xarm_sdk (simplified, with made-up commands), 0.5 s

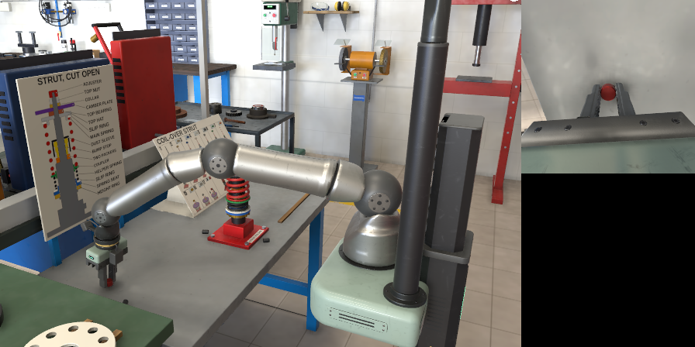R 733 216 744, 14 0 -99, -4 -100 0, 23. Base. Camera -179 1057 1483, 42 -84 -34, -89 -45 -1
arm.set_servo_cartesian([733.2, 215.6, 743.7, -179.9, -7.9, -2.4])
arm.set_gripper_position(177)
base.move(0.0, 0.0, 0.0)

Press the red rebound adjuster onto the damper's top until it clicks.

arm.set_servo_cartesian([708.6, 154.4, 825.6, -180.1, -7.9, -0.5])
arm.set_gripper_position(2)
base.move(0.0, -0.1, 0.0)
